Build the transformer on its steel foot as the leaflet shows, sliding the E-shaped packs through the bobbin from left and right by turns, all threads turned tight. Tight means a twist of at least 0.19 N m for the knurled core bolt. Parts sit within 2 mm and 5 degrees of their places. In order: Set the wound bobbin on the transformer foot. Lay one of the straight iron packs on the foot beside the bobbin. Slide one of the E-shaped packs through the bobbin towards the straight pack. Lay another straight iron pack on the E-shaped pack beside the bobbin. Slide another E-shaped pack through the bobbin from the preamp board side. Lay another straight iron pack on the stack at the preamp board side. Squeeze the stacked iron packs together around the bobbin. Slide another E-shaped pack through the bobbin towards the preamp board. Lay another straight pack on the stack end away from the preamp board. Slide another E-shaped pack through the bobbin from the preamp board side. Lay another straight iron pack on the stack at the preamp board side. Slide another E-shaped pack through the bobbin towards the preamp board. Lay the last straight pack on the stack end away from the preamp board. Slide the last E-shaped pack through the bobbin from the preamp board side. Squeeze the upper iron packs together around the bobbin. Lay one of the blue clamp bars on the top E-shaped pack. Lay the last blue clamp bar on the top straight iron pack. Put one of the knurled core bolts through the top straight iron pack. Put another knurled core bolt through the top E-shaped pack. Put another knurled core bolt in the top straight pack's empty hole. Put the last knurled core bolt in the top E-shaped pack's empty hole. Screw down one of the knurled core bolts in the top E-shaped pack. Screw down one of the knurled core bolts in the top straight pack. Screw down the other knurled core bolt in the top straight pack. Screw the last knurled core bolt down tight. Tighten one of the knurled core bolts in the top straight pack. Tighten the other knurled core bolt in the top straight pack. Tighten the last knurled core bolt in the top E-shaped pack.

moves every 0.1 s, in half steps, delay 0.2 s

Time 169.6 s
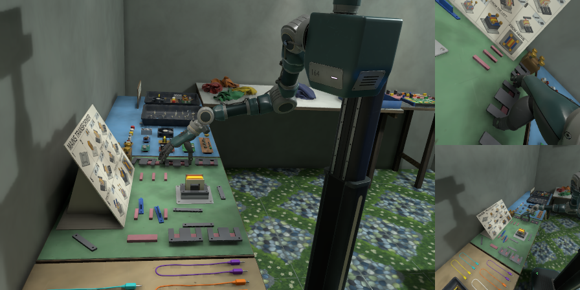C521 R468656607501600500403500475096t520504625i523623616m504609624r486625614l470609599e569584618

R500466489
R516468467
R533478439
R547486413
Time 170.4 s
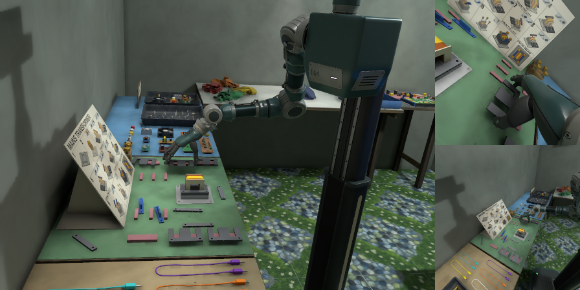C521 R476649589500600500403500475095t521507625i523623616m504611624r486625614l470609599e579588611

R538504416e521510469
R524510436e504504488
R511512460e496500499
R503506480e492500503
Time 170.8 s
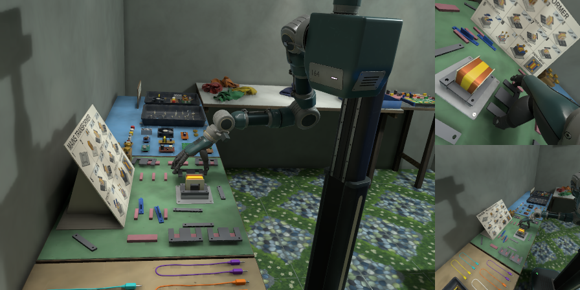C521 R486649570500600501403501476095t521507625i523623616m504611624r486625614l470609599e588593599

R502500493e495498504
hold
hold
hold
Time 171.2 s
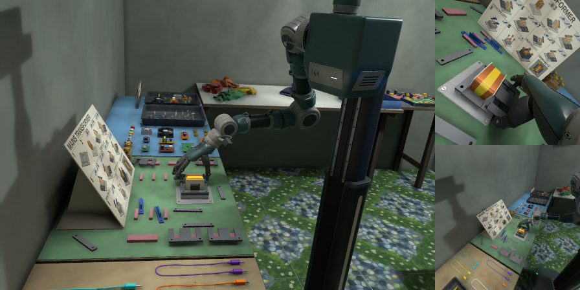C521 R488651563501600501403501475095t521507625i523623616m504611624r486625614l470609599e587593598

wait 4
R503500497
R505500492502500499500
R507500489
R504498488503498501500
R503498490
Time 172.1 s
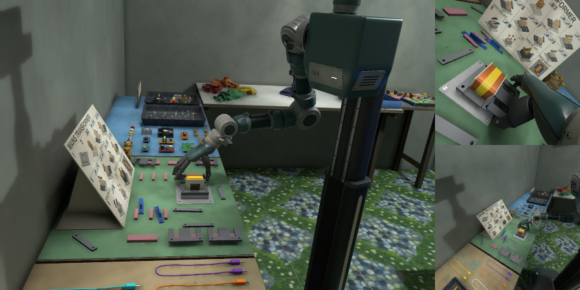C521 R488651563501600501403501475095t521507625i523623616m504611624r486625614l470609599e588593598

R503498490e493498509
R503498490e491496516
R503498490e491496516
R502498489e493498509
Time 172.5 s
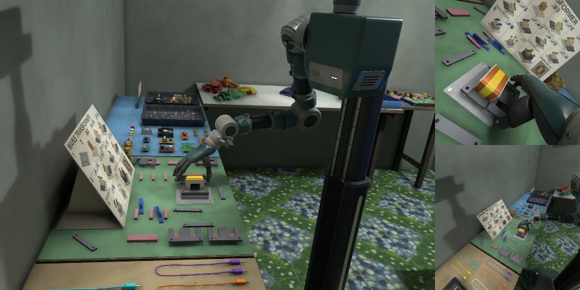C521 R489651560501600502403501475095t521507625i523623616m504611624r486625614l470609599e587593598

R503498486
R502496487
R504498488
R504498488
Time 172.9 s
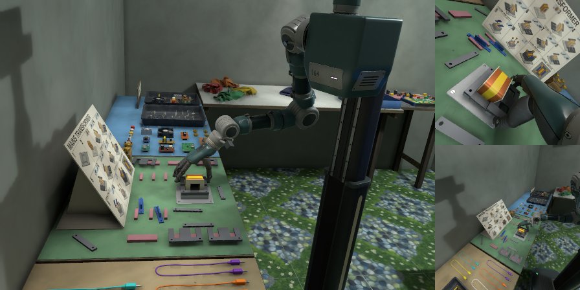C521 R489651558501600502403501475095t521507625i523623616m504611624r486625614l470609599e586593599

R504498488
R502498487
R502498487
R504498488
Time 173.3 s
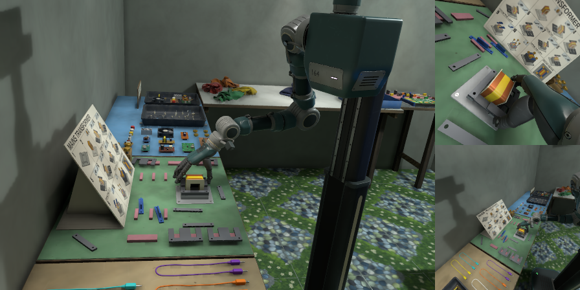C521 R490651556501600502403501475095t521507625i523623616m504611624r486625614l470609599e587594597

R504498488e494498506
R502498489e488498513
R502498489e488498513
R502498487e492498507
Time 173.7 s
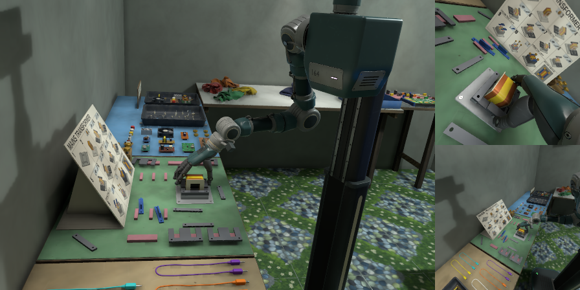C521 R490651554501600502403501475095t521507626i523623616m504611624r486625614l470609599e586594596

R502498487
R504498488
R504498488
R502498489
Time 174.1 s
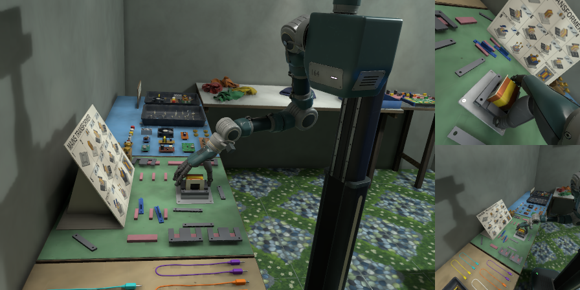C521 R490651551501600502403501475095t521507625i523623616m504611624r486625614l470609599e585594597

R503500490
R504500492
hold
hold
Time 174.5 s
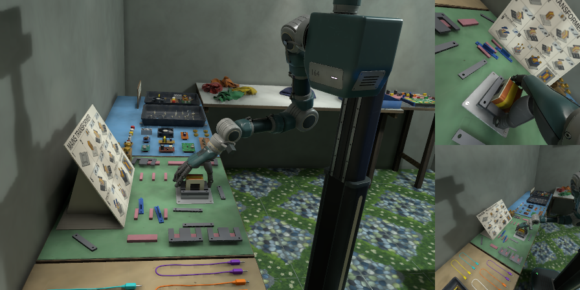C521 R490651549501600502403501475095t521507626i523623616m504611624r486625614l470609599e585595596

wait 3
R500500500
hold
R500502500
R502502499
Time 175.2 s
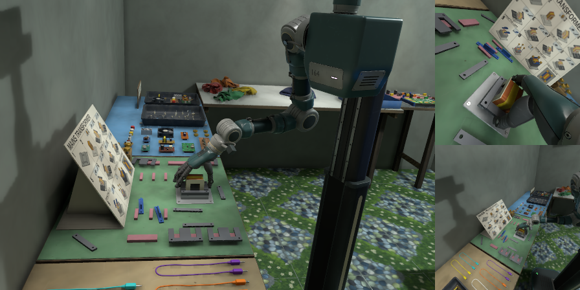C521 R491651549501600502403501475095t521507626i523623616m504611624r486625614l470609599e585595595

hold
hold
hold
Rt496497501m500507498
Rt496502502m500509498
